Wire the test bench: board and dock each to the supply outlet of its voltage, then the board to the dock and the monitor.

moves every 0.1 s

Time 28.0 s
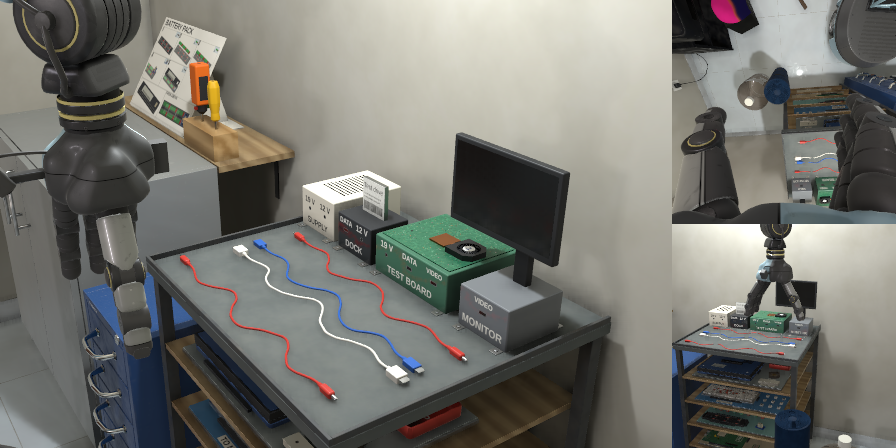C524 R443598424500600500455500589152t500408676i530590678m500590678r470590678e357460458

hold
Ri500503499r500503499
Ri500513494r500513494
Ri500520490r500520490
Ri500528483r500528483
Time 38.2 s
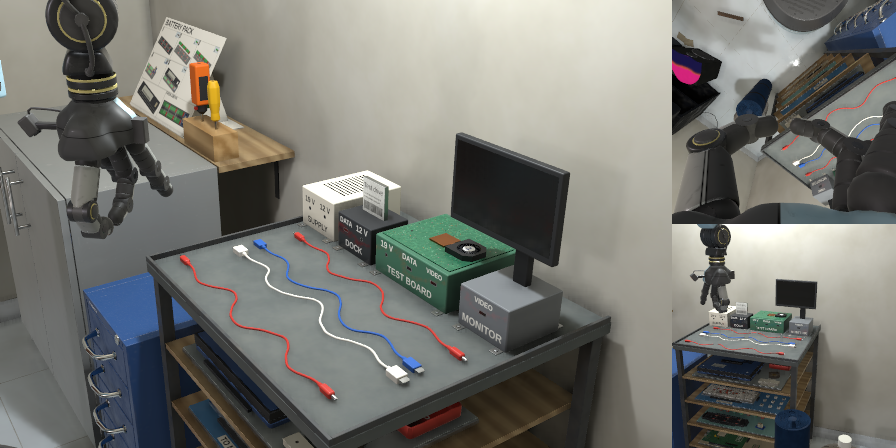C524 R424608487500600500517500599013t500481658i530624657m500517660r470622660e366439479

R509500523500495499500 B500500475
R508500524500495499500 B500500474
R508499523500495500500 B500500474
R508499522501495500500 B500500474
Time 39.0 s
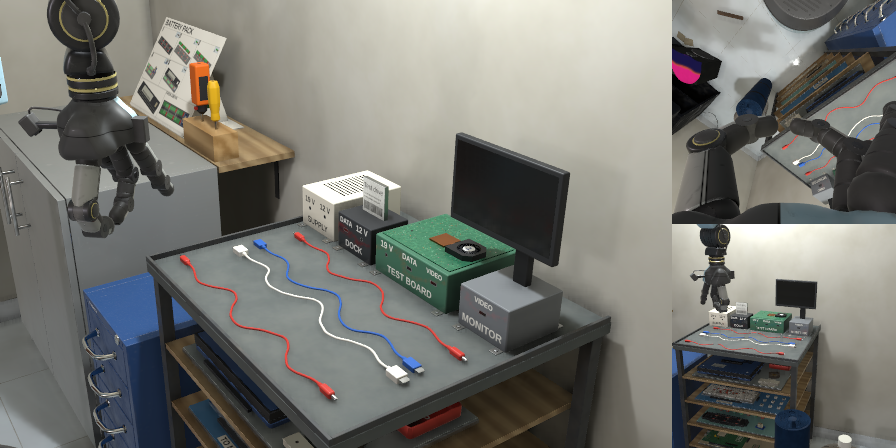C524 R424608487500600500517500599013t500481658i530624657m500517660r470622660e365440477

R508500522500495500500 B500500475
R508500523500495500500e508502504 B500500475
R508500523501495500500e508503503 B500500475
R507500522501495500500e509502506 B500500475
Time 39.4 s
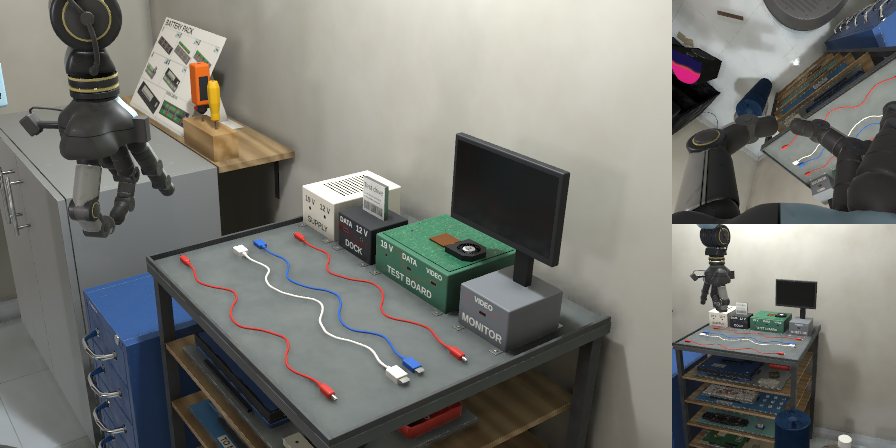C524 R424608487500600499517501599013t500481658i530624657m500517660r470622660e364441474

R508500522500495500500e509501507 B500500475
R508500523500495500500e509502507 B500500476
R508500523500495500500 B500500477
R508500522500495500500 B500500477
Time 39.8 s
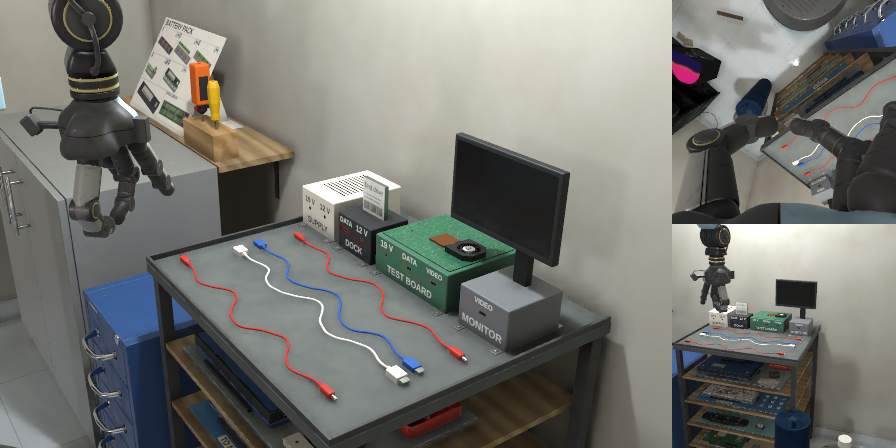C524 R424608488500600500517500599013t500481658i530624657m500517660r470622660e364441473

R508500521500495500500 B500500476
R507500520500495500500 B500500476
R507500520501495500500 B500500477
R507500522501495500500 B500500478
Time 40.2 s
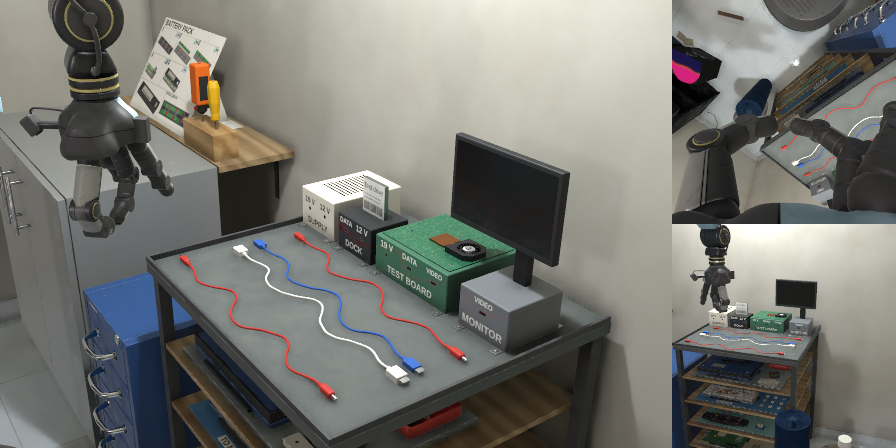C524 R424608488500600500516500599013t500481658i530624657m500517660r470622660e364442471

R508499521500496500500 B500500478
R508499521500496499500 B500500478
R507500520500495499500 B500500478
R506500519500495500500 B500500478
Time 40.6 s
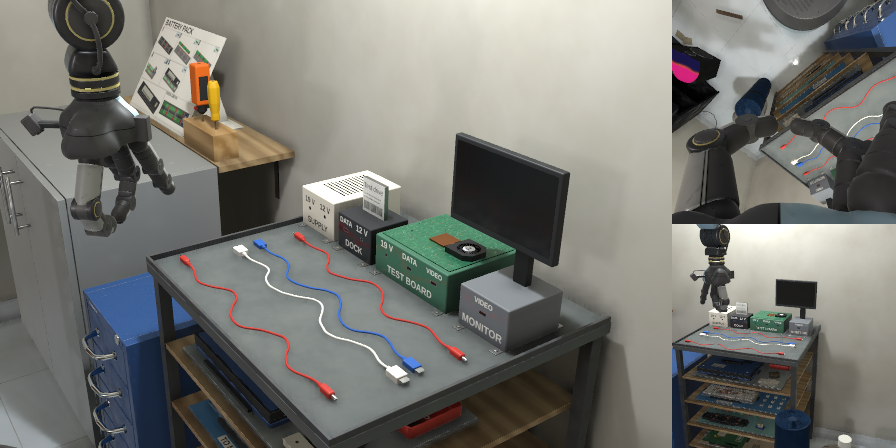C524 R425608488500600500516500599013t500481658i530624657m500517660r470622660e363442471

R507500519500496500500 B500500478
R507500520500496500500 B500500479
R507500519500496500500 B500500480
R507500519501496500500 B500500480
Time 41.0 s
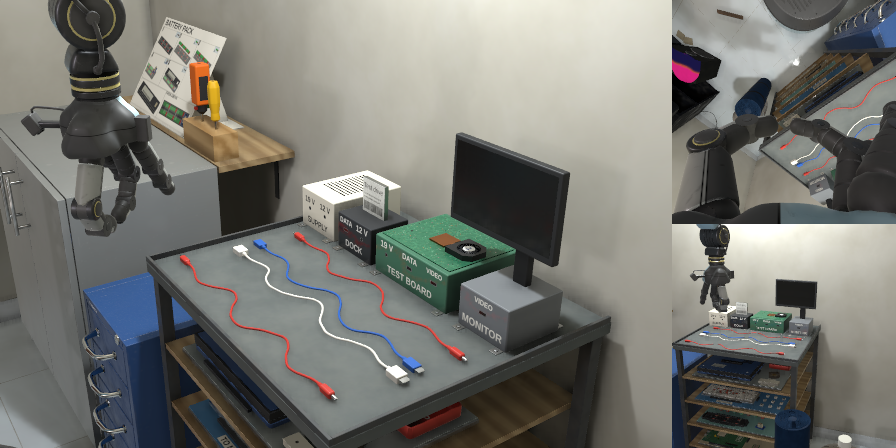C524 R425608488500600499516501599013t500481658i530624657m500517660r470622660e363443470

R506500519501496500500 B500500480
R506500518500495500500 B500500481
R506500518500496500500 B500500481
R506500518500496500500 B500500481
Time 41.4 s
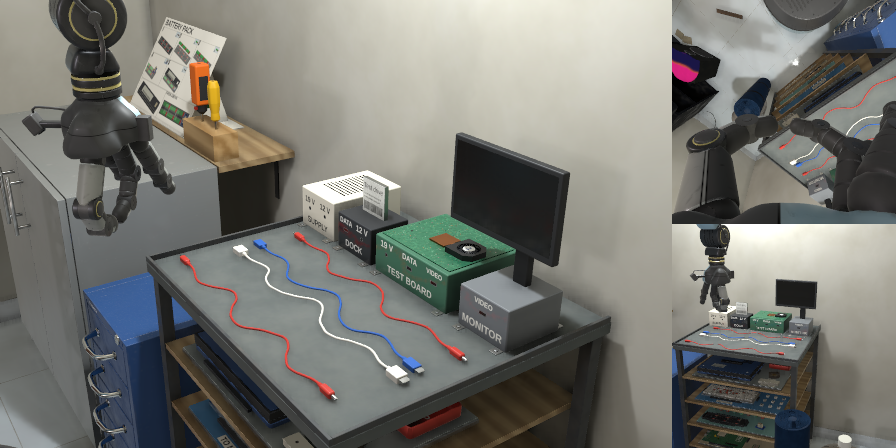C524 R425608489500600500516500599013t500481658i530624657m500517660r470622660e363443469

R506500517500496500500 B500500482
R506499517500496500500 B500500482
R505500517500496500500 B500500483
R505500516500497500500 B500500483
